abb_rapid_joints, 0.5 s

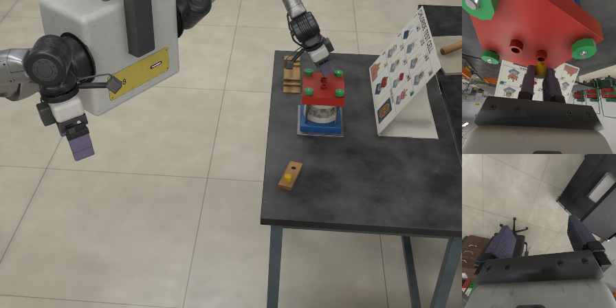R joints 6 109 22 127 -61 91 -26, 334 -382 1310, 13 6 -99, 92 -37 10, 94. L joints 46 112 -86 123 -136 44 -88, 260 624 993, 30 36 -88, -78 63 0, 18. Torso joints 422. Base. Camera 1253 -976 2088, -52 60 -61, 75 66 0
T_ROB_R: MoveAbsJ [5.6,108.5,21.5,126.7,-61.2,91.3,-26.5], vmax, fine, tool0;
T_ROB_R: g_MoveTo 94.0;
T_ROB_L: MoveAbsJ [46.1,111.8,-86.3,123.0,-135.6,44.4,-88.2], vmax, fine, tool0;
T_ROB_L: g_MoveTo 18.2;
Set_torso [421.8];
Set_base [0.0,0.0,0.0];

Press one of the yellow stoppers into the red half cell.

T_ROB_R: MoveAbsJ [5.7,108.5,21.5,126.6,-61.2,91.4,-26.5], vmax, fine, tool0;
T_ROB_L: MoveAbsJ [46.0,109.5,-88.6,121.8,-139.3,43.8,-85.0], vmax, fine, tool0;
T_ROB_L: g_MoveTo 8.4;
Set_base [0.0,-0.1,0.0];
